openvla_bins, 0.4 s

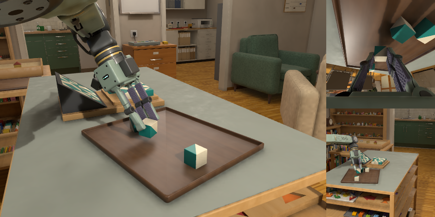R -45 25 588, 48 88 8, 46 -33 82, 31. Base. Camera 272, -2 -94 -33

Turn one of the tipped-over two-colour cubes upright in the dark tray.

130 127 127 163 148 164 59 128 128 128
